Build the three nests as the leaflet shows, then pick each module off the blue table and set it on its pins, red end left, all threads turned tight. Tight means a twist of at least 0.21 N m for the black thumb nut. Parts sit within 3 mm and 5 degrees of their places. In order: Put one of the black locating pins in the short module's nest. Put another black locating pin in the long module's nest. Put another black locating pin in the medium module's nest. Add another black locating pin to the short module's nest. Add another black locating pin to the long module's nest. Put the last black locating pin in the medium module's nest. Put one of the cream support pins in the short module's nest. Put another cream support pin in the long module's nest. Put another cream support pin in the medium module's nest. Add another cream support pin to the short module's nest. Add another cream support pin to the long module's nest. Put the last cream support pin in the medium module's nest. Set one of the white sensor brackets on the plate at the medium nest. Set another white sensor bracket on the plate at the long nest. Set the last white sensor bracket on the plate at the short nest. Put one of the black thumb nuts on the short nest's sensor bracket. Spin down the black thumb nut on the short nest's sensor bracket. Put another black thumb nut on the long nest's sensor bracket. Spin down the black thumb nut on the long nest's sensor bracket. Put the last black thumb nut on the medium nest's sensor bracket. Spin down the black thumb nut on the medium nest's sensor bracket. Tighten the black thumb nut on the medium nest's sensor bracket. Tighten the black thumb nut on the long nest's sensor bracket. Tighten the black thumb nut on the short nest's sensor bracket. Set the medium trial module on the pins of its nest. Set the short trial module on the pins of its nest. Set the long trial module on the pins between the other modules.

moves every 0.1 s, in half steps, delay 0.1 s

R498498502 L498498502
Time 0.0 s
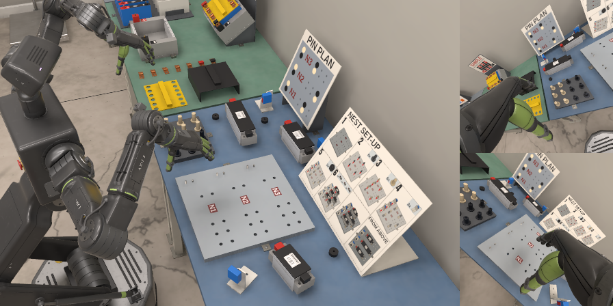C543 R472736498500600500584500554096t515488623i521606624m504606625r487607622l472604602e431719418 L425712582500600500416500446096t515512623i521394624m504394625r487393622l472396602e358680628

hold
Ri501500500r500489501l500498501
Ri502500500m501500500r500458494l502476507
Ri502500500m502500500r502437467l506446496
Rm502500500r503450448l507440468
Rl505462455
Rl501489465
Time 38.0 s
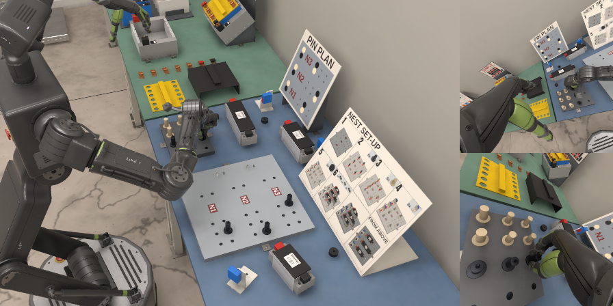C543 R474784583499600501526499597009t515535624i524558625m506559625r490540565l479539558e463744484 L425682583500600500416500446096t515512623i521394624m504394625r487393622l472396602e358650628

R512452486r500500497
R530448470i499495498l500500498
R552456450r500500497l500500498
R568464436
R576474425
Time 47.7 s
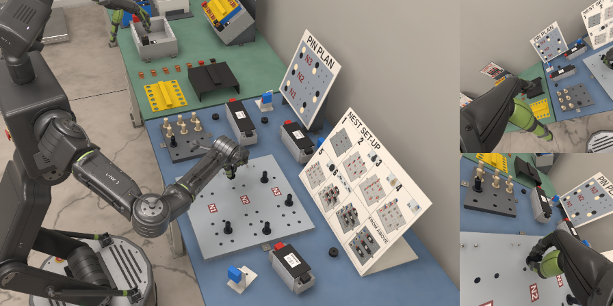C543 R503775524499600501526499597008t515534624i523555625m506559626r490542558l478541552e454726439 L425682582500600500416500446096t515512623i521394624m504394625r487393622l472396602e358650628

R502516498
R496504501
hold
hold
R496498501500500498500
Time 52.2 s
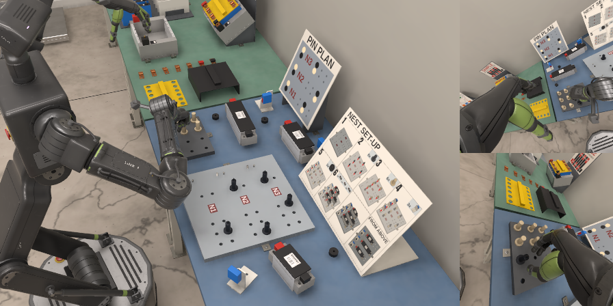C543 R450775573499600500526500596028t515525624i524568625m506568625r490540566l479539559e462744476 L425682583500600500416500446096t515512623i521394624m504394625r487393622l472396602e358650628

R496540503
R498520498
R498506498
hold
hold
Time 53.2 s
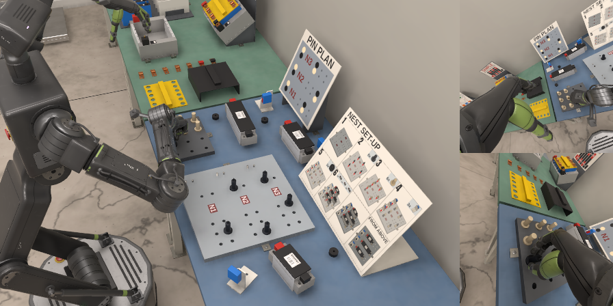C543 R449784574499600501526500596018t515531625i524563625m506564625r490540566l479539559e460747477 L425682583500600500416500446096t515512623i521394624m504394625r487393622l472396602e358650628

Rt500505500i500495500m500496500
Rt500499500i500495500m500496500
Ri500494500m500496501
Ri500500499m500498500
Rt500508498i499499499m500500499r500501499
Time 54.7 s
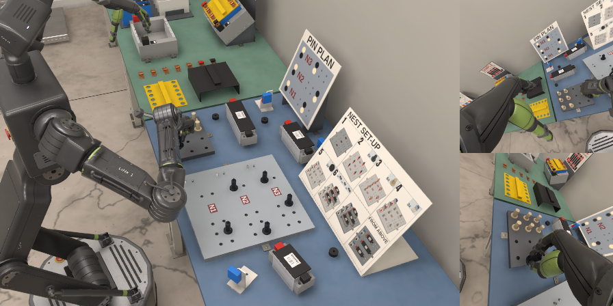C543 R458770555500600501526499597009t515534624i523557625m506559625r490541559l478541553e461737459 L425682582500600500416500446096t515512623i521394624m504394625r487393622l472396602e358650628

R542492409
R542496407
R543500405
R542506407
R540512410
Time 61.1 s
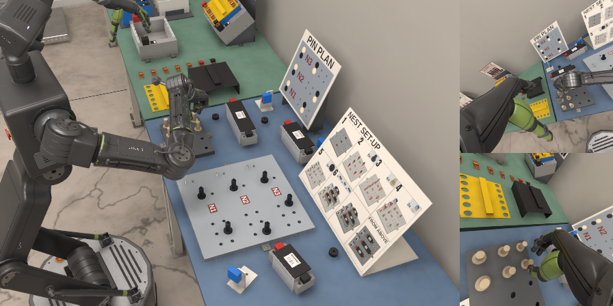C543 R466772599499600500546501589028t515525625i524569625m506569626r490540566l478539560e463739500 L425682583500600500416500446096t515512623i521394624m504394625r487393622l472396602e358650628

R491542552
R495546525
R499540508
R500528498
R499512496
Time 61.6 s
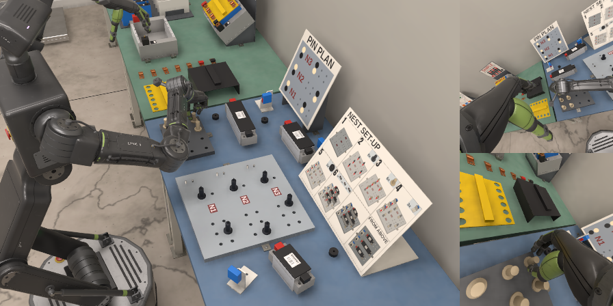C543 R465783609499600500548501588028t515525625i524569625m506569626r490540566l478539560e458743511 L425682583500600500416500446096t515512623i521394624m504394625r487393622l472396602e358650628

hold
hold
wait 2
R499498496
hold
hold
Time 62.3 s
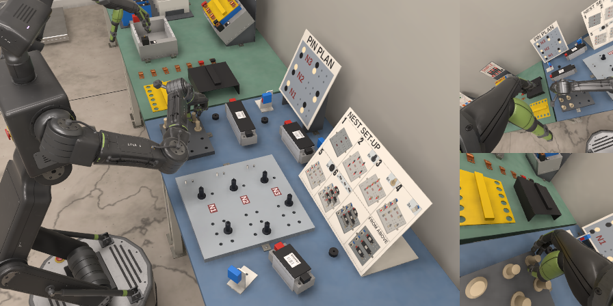C543 R465784609499600501548500588028t515525625i524569625m506569626r490540566l478539560e457744511 L425682583500600500416500446096t515512623i521394624m504394625r487393622l472396602e358650628

hold
Rt500506500i500495500m500494500
hold
R497498496t500506500i499494500m500494500
Rt500506500i499494500m500494500
Rt500505500i500494500m500494500
Rt500505500i500494500m500494500
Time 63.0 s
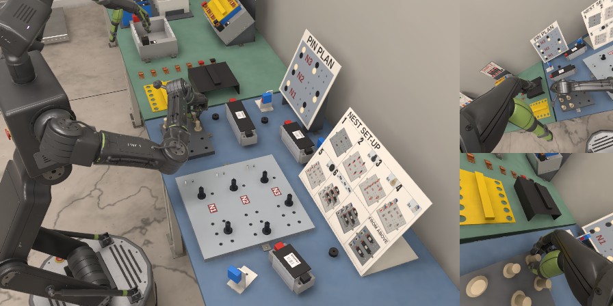C543 R465784609499600501548500588014t515532625i523562626m506561626r490540566l478539560e458744510 L425682583500600500416500446096t515512623i521394624m504394625r487393622l472396602e358650628

Rt500501499i500494499m500499499
Rt500505498i500498499m500497498
Rt501510497i499498499m500495498r500501498l501500498
Rt501509498i499499499m500497499r500500497
R498488498t501507498l501500497
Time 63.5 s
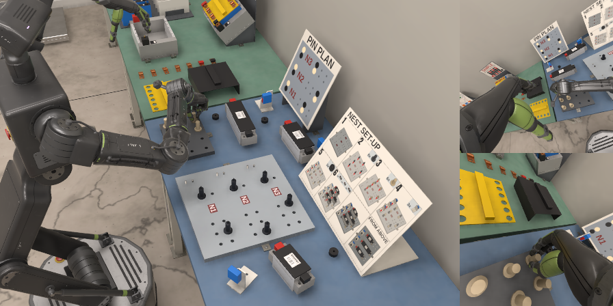C543 R465784609499600501548500588009t515534625i524558626m506558626r490540565l479539559e458744510 L425682583500600500416500446096t515512623i521394624m504394625r487393622l472396602e358650628

R498472498m500496498r500500497
R503450495i499497499l500500498
R509432491e518466500
R521430477500502500500t500507498r499501498l500500498e522464487
R542438456i500496499l500501498e526470466
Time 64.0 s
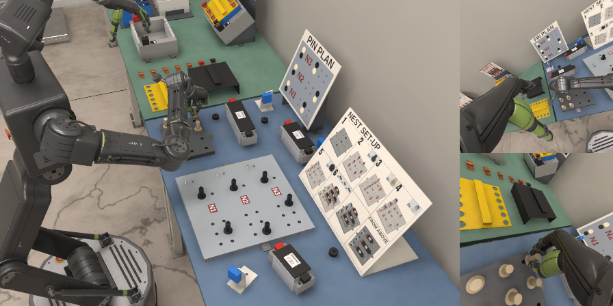C543 R466775608499600501548500588009t516534624i523559625m507558626r491540561l479540556e460740510 L425682583500600500416500446096t515512623i521394624m504394625r487393622l472396602e358650628

R560450437e527476446
R568466426r500501499e523482436
R572478423e517488433
R574486423e513488434
R574492423
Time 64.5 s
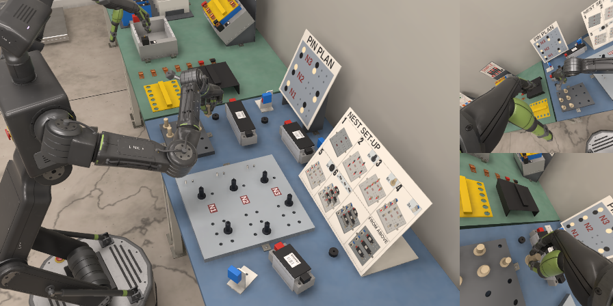C543 R482764591499600501549500587009t516535624i524558626m507558626r490542559l479541554e466734496 L425682583500600500416500446096t515512623i521394624m504394625r487393622l472396602e358650628

R574496421
R574500421
R574502421
R574506423
R574510423
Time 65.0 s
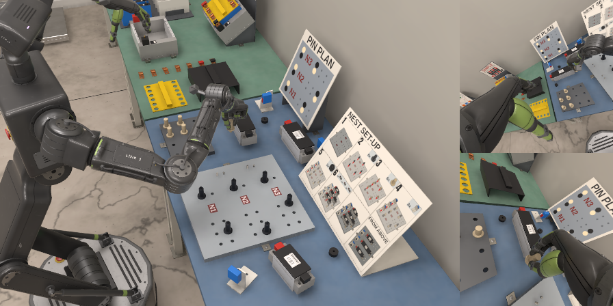C543 R503763570499600501548500588009t516535624i524558626m507558626r490542559l479541554e467732479 L425682583500600500416500446096t515512623i521394624m504394625r487393622l472396602e358650628

R572512423t500508498r500500499l500500499
R572514423
R572518423r500501499
R570522426r500501499
R567528430l500501499
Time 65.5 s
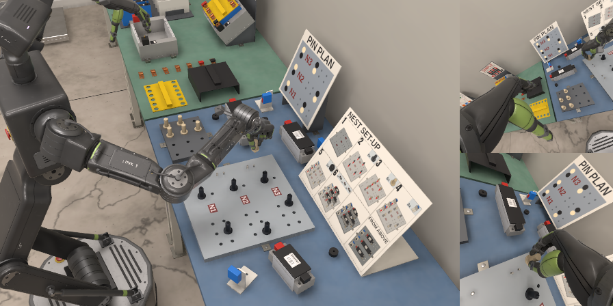C543 R524768549499600501548500588009t515535625i524558626m507558626r490542558l478541553e466731470 L425682582500600500416500446096t515512623i521394624m504394625r487393622l472396602e358650628

R558532437
R540534456
R521534475500502498500
R505524491
R500510498
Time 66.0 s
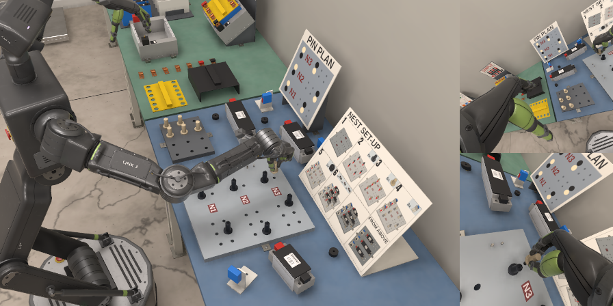C543 R538778534499600501549499587009t515535625i524558626m507558626r490542558l478542552e466732471 L425682582500600500416500446096t515512623i521394624m504394625r487393622l472396602e358650628

hold
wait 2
R496496501
hold
R496500501
R496502501
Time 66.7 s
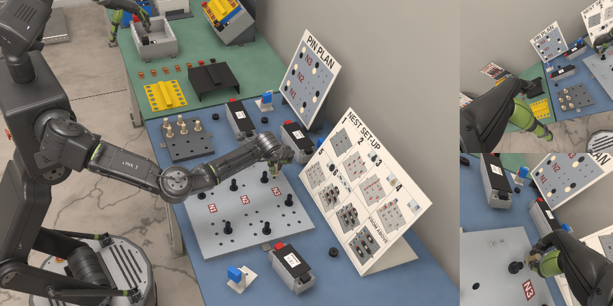C543 R539779534500600501549499587009t515535625i524558626m507558626r490542558l478542552e466732471 L425682582500600500416500446096t515512623i521394624m504394625r487393622l472396602e358650628

R496504501
R498506500
R498510502
R496512503
R496512501e502498502
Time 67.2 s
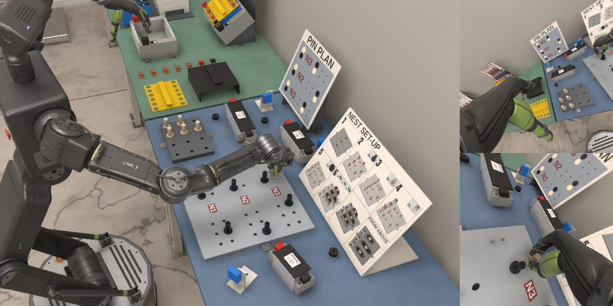C543 R539782534499600501549500587009t515535625i524558626m507558626r490542558l478542552e466733472 L425682582500600500416500446096t515512623i521394624m504394625r487393622l472396602e358650628

R498510498e502498502
R498504498
R496502501
hold
hold
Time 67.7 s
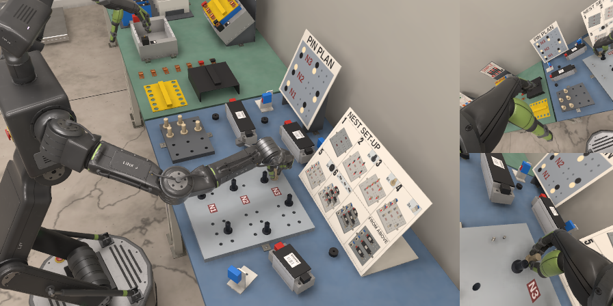C543 R539785534499600501549499587009t515535625i524558626m507558626r490542558l478542552e466734471 L425682582500600500416500446096t515512623i521394624m504394625r487393622l472396602e358650628

hold
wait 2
R496496503
R494496503
hold
hold
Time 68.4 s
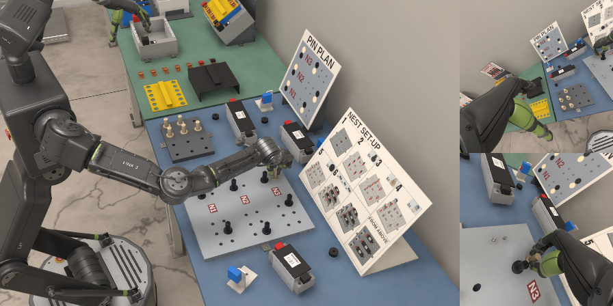C543 R538785534500600501549499587009t515535625i524558626m507558626r490542558l478542552e466734471 L425682582500600500416500446096t515512623i521394624m504394625r487393622l472396602e358650628

hold
Rt500504499i499498499m500498499
R496494503t501500500i500500501m500499500
Rt500498500i500502500m500502500
R498496500t500496500i500504500m500504500
Rt500491500i500511500m500511500r500500502l500500501
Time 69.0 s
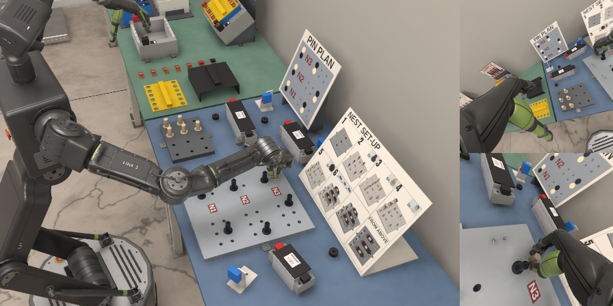C543 R538785534499600501549500587012t516533625i524560626m507559626r490542558l478542552e466734471 L425682582500600500416500446096t515512623i521394624m504394625r487393622l472396602e358650628

Rt500493500i500508500m500509500l501498503
Rm500505500r500497504l500499502
Rr500498504l501498503
R496494501r500498504l501498503
R496480501r500500502l501499503
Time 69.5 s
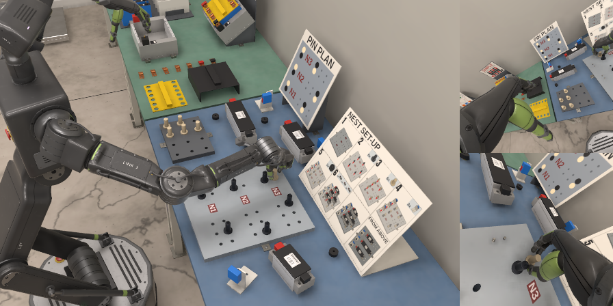C543 R538785534499600501549499587028t515525625i524568626m507568626r490540562l479539556e466734471 L425682582500600500416500446096t515512623i521394624m504394625r487393622l472396602e358650628

R494462501r500500502
R485450510r500500502l500500502
R471446522r500500502
R447452540
R429460556
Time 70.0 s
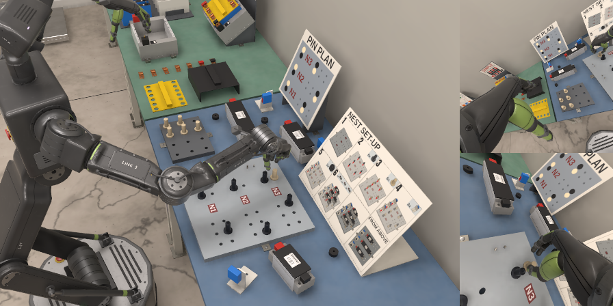C543 R534774538500600501549499587028t515525625i524568626m507568626r490540566l479538559e466731469 L425682582500600500416500446096t515512623i521394624m504394625r487393622l472396602e358650628

R420472564
R416480566
R415486568500498502500
R415490568e503504520
R416492566
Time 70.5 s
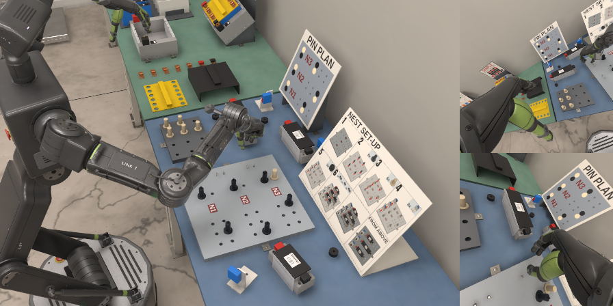C543 R512768555499600501549500587028t515525625i524568626m507568626r490540566l479538559e465732468 L425682583500600500416500446096t515512623i521394624m504394625r487393622l472396602e358650628

R415494568
R413498569
R413500569
R415502568
R415504568
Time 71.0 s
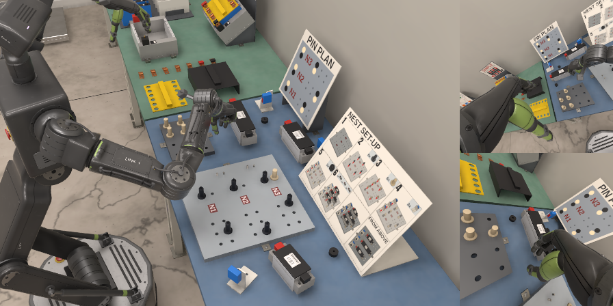C543 R490768574499600501549500587028t515525625i524568626m507568626r490540566l479538559e466735477 L425682583500600500416500446096t515512623i521394624m504394625r487393622l472396602e358650628

R414506566
R414508566e493512564
R416512566
R416516566
R420522562
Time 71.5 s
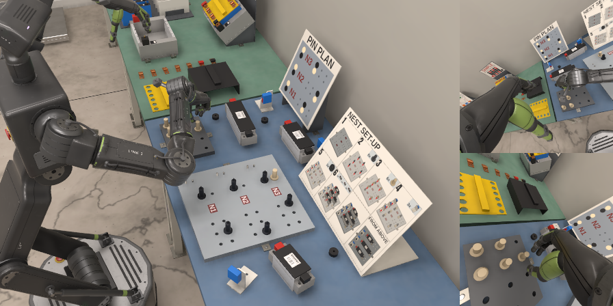C543 R467770592499600501549500587028t515525625i524568626m507568626r490540566l479538559e464739494 L425682583500600500416500446096t515512623i521394624m504394625r487393622l472396602e358650628

R427526557500498498500
R444534544
R463542527
R481542511
R494534501
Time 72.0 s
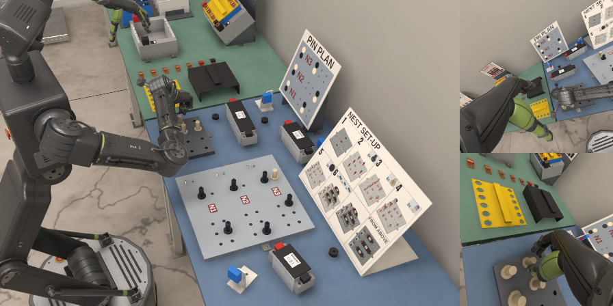C543 R452780605499600500548500588028t515525625i524568626m507568626r490540566l479538559e457745509 L425682583500600500416500446096t515512623i521394624m504394625r487393622l472396602e358650628

R500520498
hold
R500498498
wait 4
R501498496
hold
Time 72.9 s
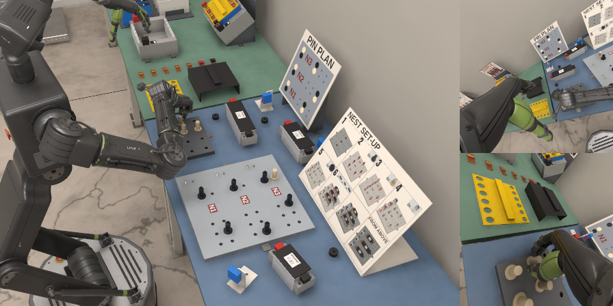C543 R452784605499600501548500588028t515525625i524568626m507568626r490540566l479538559e456748508 L425682583500600500416500446096t515512623i521394624m504394625r487393622l472396602e358650628

hold
hold
R498498498
R499500496502502500500
hold
hold
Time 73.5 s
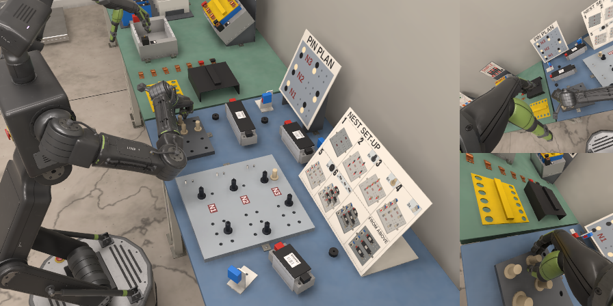C543 R452784604499600501549499587028t515525625i524568626m507568626r490540566l479538559e456748508 L425682583500600500416500446096t515512623i521394624m504394625r487393622l472396602e358650628

hold
Rt500506500i500494500m500494500
hold
Rt500506500i500493500m500494500
Rt500506499i500493499m500493499
Rt499505500i500493500m500494500
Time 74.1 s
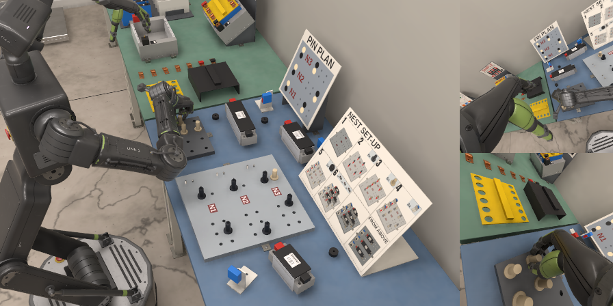C543 R452784604499600502549499587015t516531625i524561626m507562626r490540566l479538559e456748507 L425682583500600500416500446096t515512623i521394624m504394625r487393622l472396602e358650628

Rt499505500i500494500m500494500
Rt499499500i500495500m500500499
Rt500503499i499497499m499497498
Rt500509498m499495498r500500499l500501499
Rt501510497r500500497l501501498
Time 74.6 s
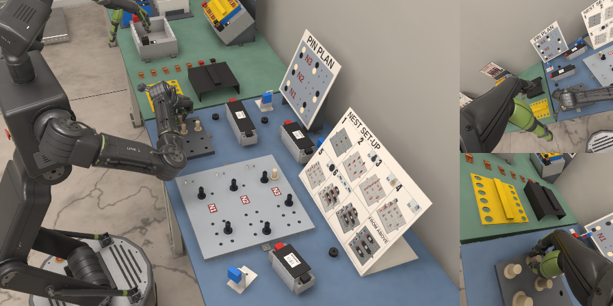C543 R452784604499600502549499587009t515532625i524554626m506559626r490540566l479538559e456748507 L425682583500600500416500446096t515512623i521394624m504394625r487393622l472396602e358650628

R498488498t501508498l501500497e506490501
R498472498r500500497l500500497
R503452494t500506498i499497499r500500497
R508430487r500501498
R518422471500498500500r500501498l500501499
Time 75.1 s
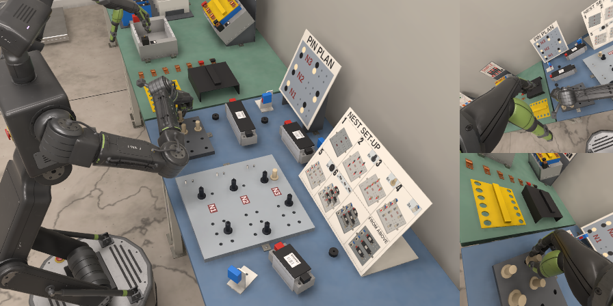C543 R453777603499600502549499587008t515534625i524555626m506559626r490540561l479539555e458745508 L425682583500600500416500446096t515512623i521394624m504394625r487393622l472396602e358650628

R534428451500496500500
R548442435500494502500
R556458426498492502500t500508498m500495498r499501499l500501499
R561470419500492500500t499507498e521478416
R561482417500494500500i500498499e516478409
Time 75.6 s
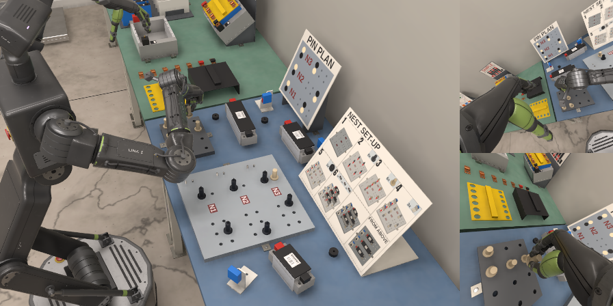C543 R464762588499600502544499590008t515534625i523555626m506558626r490541560l478541554e465738496 L425682583500600500416500446096t515512623i521394624m504394625r487393622l472396602e358650628

R561492415500494500500e506486410
R561496415500492500500e498490415
R561502417498492502500e495488418
R563506417498494502500
R563510417500494500500
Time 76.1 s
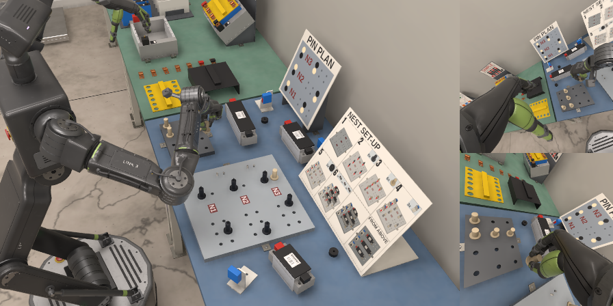C543 R482761565499600501538499593008t515534624i524555625m506558626r490542559l478541554e466734471 L425682583500600500416500446096t515512623i521394624m504394625r487393622l472396602e358650628

R559514419500492500500
R561518419500492500500
R561520419500494500500
R558524421500494500500
R558530421500492500500t500508498m500494497
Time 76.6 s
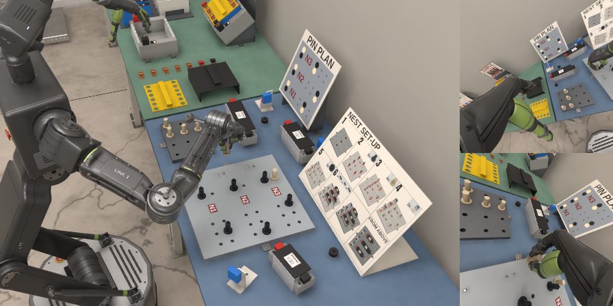C543 R499766542499600502532499595008t515534624i524555625m506558626r490542559l478541554e461731453 L425682582500600500416500446096t515512623i521394624m504394625r487393622l472396602e358650628

R554536426500492498500t500509498i499497499r500501499l501500499
R548540435500494498500
R532540453r500501498
R515536476l500500499
R505524491t500508498i500498500
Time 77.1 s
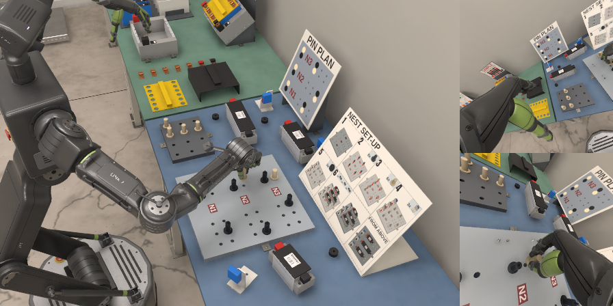C543 R512777525499600502527499596008t515534625i524555625m506558626r490542558l479541553e457731446 L425682582500600500416500446096t515512623i521394624m504394625r487393622l472396602e358650628

R498510498t500506498i500499500m500495498r500500501
Rr500499501l501500501
hold
Rr500500501
hold
hold
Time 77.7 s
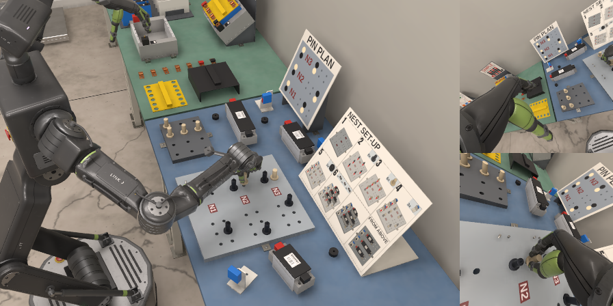C543 R512780525499600502527499596008t515533625i524555626m507558626r490542559l479541553e457732446 L425682582500600500416500446096t515512623i521394624m504394625r487393622l472396602e358650628

R496496503500498500500
R497496505
hold
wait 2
R498498498
R498500498502500498500
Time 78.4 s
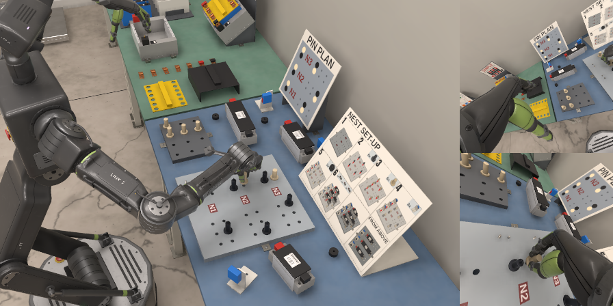C543 R512780525499600502526499597008t515533625i524555626m507558626r490542559l479541553e457733447 L425682582500600500416500446096t515512623i521394624m504394625r487393622l472396602e358650628

R498504500
R498506500
R498510500
R496512501
R496512501
